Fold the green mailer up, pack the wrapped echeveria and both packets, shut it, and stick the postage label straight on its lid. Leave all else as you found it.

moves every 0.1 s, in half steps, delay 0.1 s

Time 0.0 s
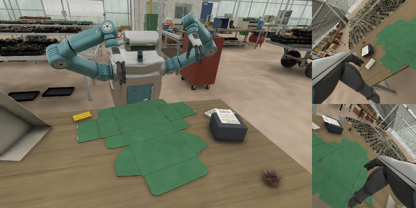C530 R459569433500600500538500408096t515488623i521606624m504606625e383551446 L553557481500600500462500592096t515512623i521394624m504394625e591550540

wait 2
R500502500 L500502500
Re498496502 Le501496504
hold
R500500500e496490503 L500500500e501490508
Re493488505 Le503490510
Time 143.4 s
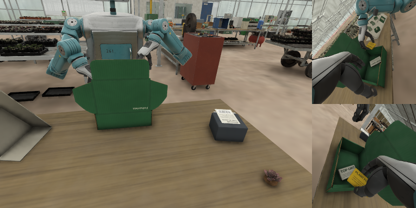C530 R439584415500600500592500462045t515515624i521575626m504576626e368572462 L488562450500600499556501583077t515499624i521407625m504407625e542558508

R584524507500488500500e545486492 L532482536
R556554505498492500500e518498500 L514492516
R526576501498496498500e491508505
R508588501500498498500e484520514
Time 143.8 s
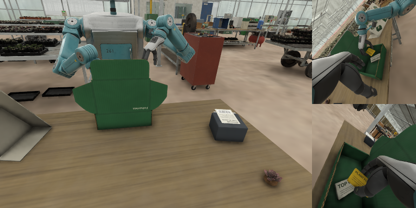C530 R455591416500600500595500470045t515515624i521575626m504576626e378569460 L493559457500600500552500586077t515499624i521407625m504407625e548556514

R498580500
R498564500 L500500500500498500500
R498546500
R500530500
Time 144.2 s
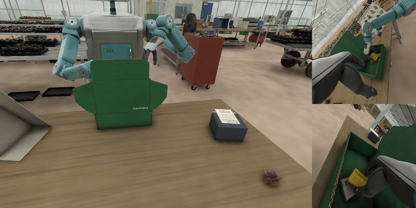C530 R455607416500600500595500470045t515515624i521575626m504576626e376573463 L493559457500600500551500586077t515499624i521407625m504407625e548556514

R500516500
R500506500t500514498i501491498
hold
hold
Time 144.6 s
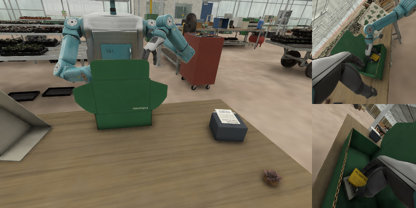C530 R455610416500600500595500470045t515515624i521575625m504576626e376574464 L493559457500600500551500586077t515499624i521407625m504407625e548556514

Rt500507499i499495499m500497499
Rt501500500i499500500m499500500
Rt500499500i499501500m500501500
Rt500499500i500502500m500502500
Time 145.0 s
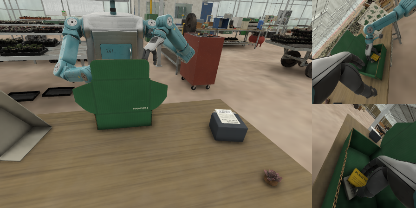C530 R455610416500600500595500470046t515514624i521575625m504576625e376574464 L493560456500600500551500586077t515499624i521407625m504407625e548556514

Rt500499500i500502500m500503500
Rt500498500i500503500m500503500
Rt500492500i500509500m500509500
Rt500492500i500511500m500510500
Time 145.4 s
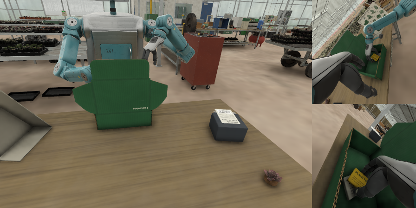C530 R455610416500600500595500470052t515512624i521579625m504579626e376574464 L493560456500600500551500586077t515499624i521407625m504407625e548556514

Rt500494500i500508500
Rt500498500
hold
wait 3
R500494500
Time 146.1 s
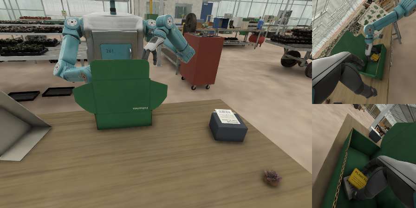C530 R455610416500600500595500470068t515505624i521588625m504589626e376574464 L493560456500600500551500586077t515499624i521407625m504407625e548556514

R500486500
R500470500
R500452500
R500430500
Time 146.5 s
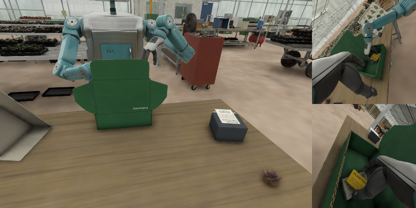C530 R455607416500600500595500470068t515505624i521588625m504589626e376573464 L493560456500600500551500586077t515499624i521407625m504407625e548556514

R500410500
R487406504500502500500
R466420514500504500500
R439446522500508500500
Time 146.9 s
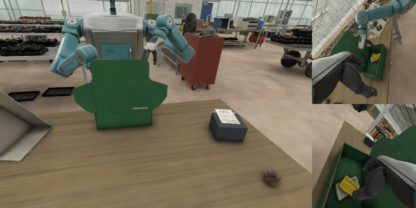C530 R453587417501600500595499469068t515505624i521588625m504589626e376568459 L493560456500600500551500586077t515499624i521407625m504407625e548556514

R415472532502512500500
R403488536502514500500
R400494538502514500500
R400494538502512502500
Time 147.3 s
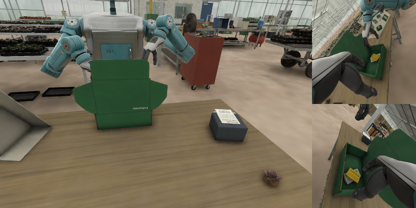C530 R435581423501600499592499461068t515505624i521588625m504589626e362569462 L493560456500600500551500586077t515499624i521407625m504407625e548556514

R398494537502512502500
R407494534502512500500
R424496531502510500500
R449498520502508500500
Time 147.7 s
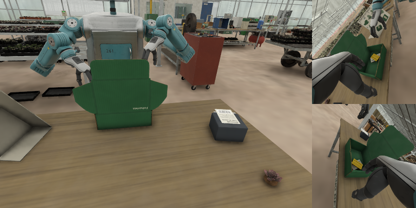C530 R415579431501600499588499453068t515505624i521588625m504589626e343571470 L493559457500600500551500586077t515499624i521407625m504407625e548556514

R477500509
hold
hold
hold
B500502498
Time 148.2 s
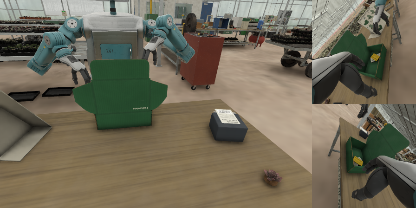C530 R410579433501600500587499450068t515505624i521588625m504589626e337570474 L493560456500600500551500586077t515499624i521407625m504407625e548556514

B500508491
B500518481
B501528472
L504500501 B501536463
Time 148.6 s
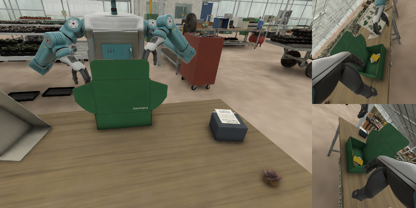C530 R410579434501600500585499448068t515505624i521588625m504589626e338570477 L493559455500600500553500585077t515499624i521407625m504407625e550556512

B502543455
B502550448
L502500500 B503556441
B503561436
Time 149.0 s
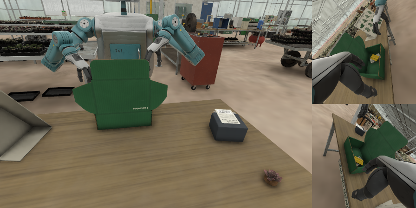C530 R413579441501600500578499437068t515505624i521588625m504589626e347570493 L498559451500600500564500577077t515499624i521407625m504407625e562556499

B504565433
B504567431
B504567430
R500500498 B504566430
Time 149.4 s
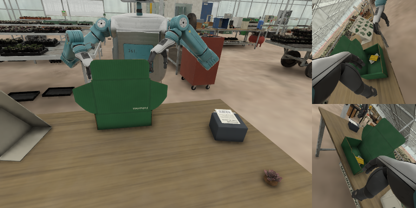C530 R419579451501600500563499422068t515505624i521588625m504589626e365570515 L504559443500600500579500562077t515499624i521407625m504407625e576556477

B505565431
B504562435
B503558440
B503553445
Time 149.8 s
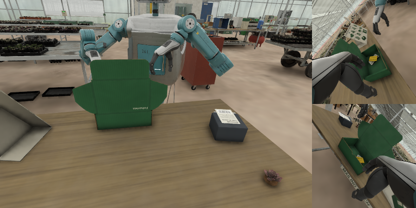C530 R426579459501600500545499411068t515505624i521588625m504589626e387570533 L508559433500600500590500544077t515499624i521407625m504407625e585556451

B502546451
B501538459
B501530468
B501522477
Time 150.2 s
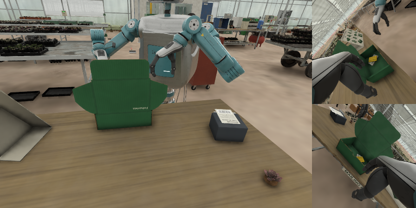C530 R432579464501600500531500405068t515505624i521588625m504589626e405570544 L509559426500600500596500530077t515499624i521407625m504407625e588556432

B500513486
hold
hold
hold
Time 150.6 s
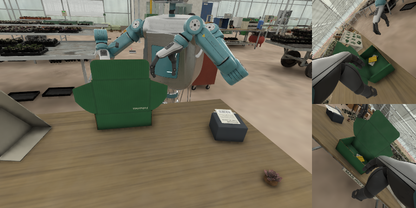C530 R434579465500600500527500404068t515505624i521588625m504589626e411570546 L509559424500600500597500525077t515499624i521407625m504407625e589556426

hold
hold
hold
hold
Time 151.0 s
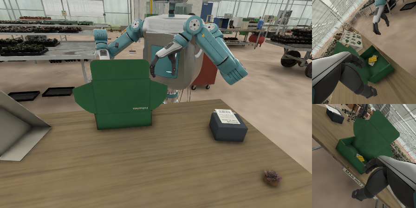C530 R434579466501600500527500404068t515505624i521588625m504589626e410570546 L509559424500600500597500525077t515499624i521407625m504407625e589556426

L523502491500490500500t500502500i500499500m500498500
L547504480500480500500
L570506471500472500500
L583506466500468500500
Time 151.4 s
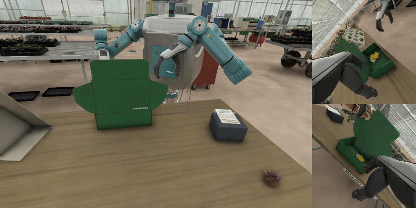C530 R434579466501600500527500404068t515505624i521588625m504589626e410570546 L516560421500600500594500534080t515501624i521406625m504406625e594556427

L589506463500464500500
L591508463498464500500
L591508463498464500500
L590508459500464500500e584468553
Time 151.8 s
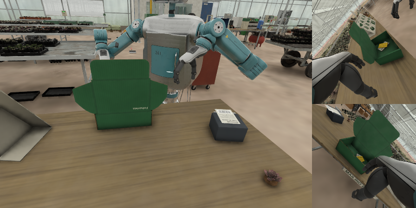C530 R434579465501600500527500404068t515505624i521588625m504589626e410570546 L535562413499600499582501557080t515501624i521406625m504406625e613553435

L586510455500464500500e574468554
L583514446500464498500e556476548
L579516437498464498500e534496537
L574520429498464500500
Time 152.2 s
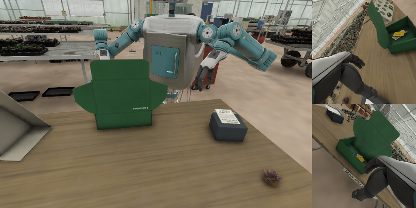C530 R434579466501600500527499404068t515505624i521588625m504589626e411570546 L551563405499600499567501575080t515501624i521406625m504406625e629546446

L566524422500464500500
L561524415500466498500
L556526412498468498500
L552526410498470500500
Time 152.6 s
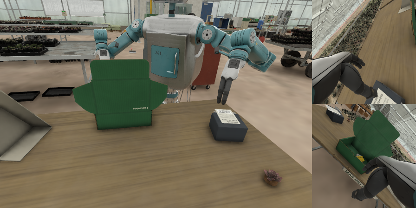C530 R434579466501600500527500404068t515505624i521588625m504589626e410570546 L567568386499600499543501590080t515501624i521406625m504406625e631548449

L550528410498470500500
L552528410498470500500
L550528410498470500500
L550528412498470500500
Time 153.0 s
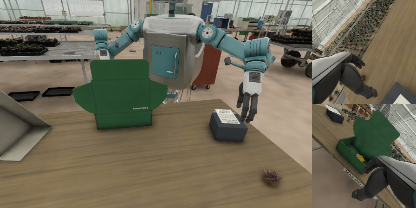C530 R434579466501600500527500404068t515505624i521588625m504589626e410570546 L578574367499600498522502598080t515501624i521406625m504406625e628548446

L545532413498470500500
L543540419498470498500
L538550426498472498500
L531556431498474500500
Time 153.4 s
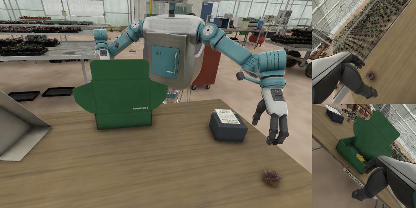C530 R434579466500600500527500404068t515505624i521588625m504589626e410570546 L588581349500600498500502600080t515501624i521406625m504406625e619552439

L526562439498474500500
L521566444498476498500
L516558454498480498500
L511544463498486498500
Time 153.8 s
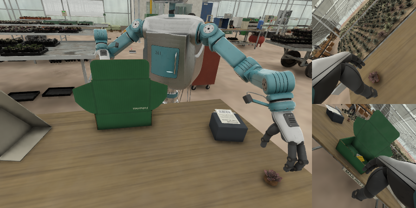C530 R434579466500600500527500404068t515505624i521588625m504589626e411570546 L595595337500600498481501598080t515501624i521406625m504405625e608555433

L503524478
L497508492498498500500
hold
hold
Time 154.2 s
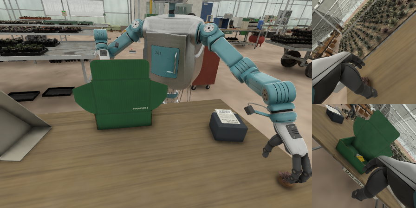C530 R434579466501600500527500404068t515505624i521588625m504589626e410570546 L596599333500600498476502597080t515501624i521406625m504406625e602555430

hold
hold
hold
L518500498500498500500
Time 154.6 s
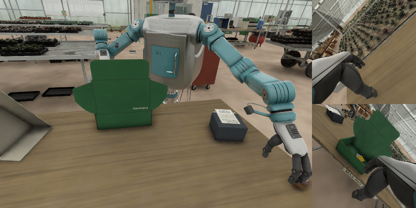C530 R434579466501600500527500404068t515505624i521588625m504589626e410570546 L596599333500600498477502597080t515501624i521406625m504406625e602555430

L539500497500494500500
L559498495500492500500
L567500494500490500500
L563500494500492500500
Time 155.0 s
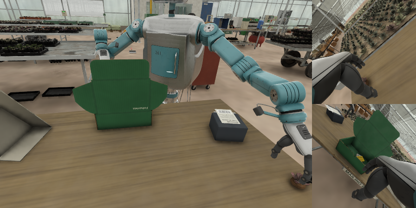C530 R434579466501600500527500404068t515505624i521588625m504589626e410570546 L605599332500600498472502596080t515501624i521406625m504406625e603554430

L549500496500494500500
L529500498500496498500
hold
hold
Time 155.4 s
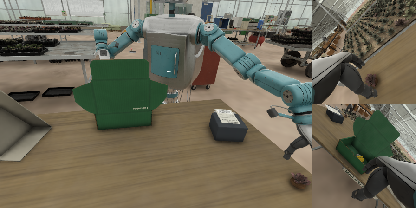C530 R434579466501600500527500404068t515505624i521588625m504589626e410570546 L614599332501600498469502595080t515501624i521406625m504406625e603550428

hold
R500502500 L500502500
R500512500e489502505 L500512500e498518500
R500530500e481508508 L498530500e498542500
R498542498e477518507 L498546498e498558500
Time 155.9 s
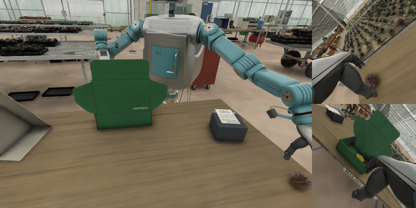C530 R434580466501600500527500404068t515505624i521588625m504589626e410570547 L614600332501600498468502595080t515501624i521406625m504406625e603552428

R498544498e477524505 L500546498e498562498
R500536500e479522503 L500536500e500560500
R502520502e483508504 L500518500e500542500
R502504502e490496503 Le498518502
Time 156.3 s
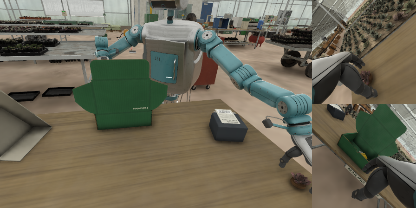C530 R434589465500600500527500404068t515505624i521588625m504589626e405575548 L613609331501600498469502595080t515501624i521406625m504406625e603564428

Re498492504 L502498502
hold
L500502500
hold
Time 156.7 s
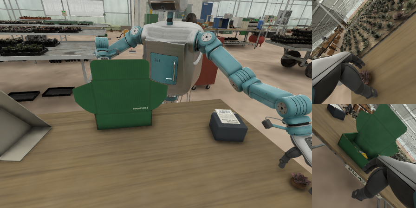C530 R434590466500600500527500404068t515505624i521588625m504589626e404574549 L614609332501600498468502595080t515501624i521406625m504406625e603566428

L502502498t500495500i500506500m500505500
L506506497
L511512495t500495500i500506500m500505500
L511518495t500495500i500506500m500505500
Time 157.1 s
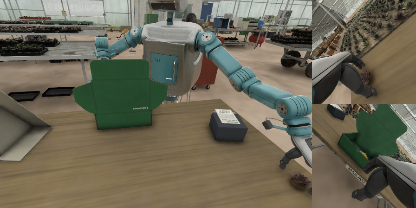C530 R434590466501600500527500404068t515505624i521588625m504589626e404574549 L614610331501600498468502595073t515498624i521410625m504409625e602565428

L508518497498500502500t500495500i500506500m500505500
L504516499t500495500i500506500m500505500
L502512498t500495500i500505500m500505500
Lt500495500i500505500m500505500
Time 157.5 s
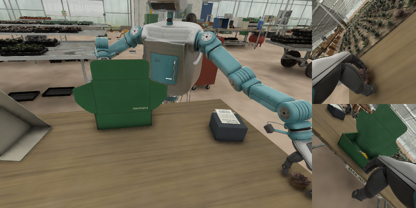C530 R434590466501600500527500404068t515505624i521588625m504589626e404574549 L616614331500600497469503595061t515492624i521417625m504415625e601565427

L500504500i500505500m500505500
Lt500495500i500505500m500505500
Lt500495500i500505500m500505500
Lt500495500i500504500m500505500
